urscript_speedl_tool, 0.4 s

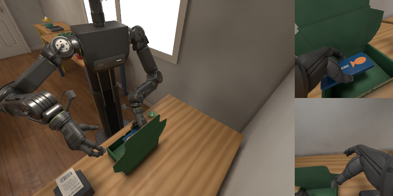R -154 411 259, 61 74 28, 41 0 -91, 81, tips 13 -11 103, 20 89 104, 5 90 105, -8 34 56, -18 33 51. L -45 649 447, -31 89 -32, -73 0 69, 51, tips 13 -7 105, 20 -70 105, 5 -70 105, -9 -35 47, -18 -35 43. Base. Camera 1563, 2 65 76, 100 -3 0

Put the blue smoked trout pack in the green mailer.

speedl(in_tool([0.000, 0.000, 0.000, 0.00, 0.00, 0.00]), a=5) # right
rq_move(0) # right
set_thumb([0.000, 0.000, 0.000]) # right
set_index([0.000, 0.000, 0.000]) # right
set_middle([0.000, 0.000, 0.000]) # right
set_ring([0.000, 0.000, 0.000]) # right
set_little([0.000, 0.000, 0.000]) # right
speedl(in_tool([-0.005, 0.001, 0.014, 0.00, 0.00, 0.00]), a=5) # left
rq_move(142) # left
set_thumb([0.000, 0.000, 0.000]) # left
set_index([0.000, 0.000, 0.000]) # left
set_middle([0.000, 0.000, 0.000]) # left
set_ring([0.000, 0.000, 0.000]) # left
set_little([0.000, 0.000, 0.000]) # left
set_base([0.000, 0.000, 0.000])
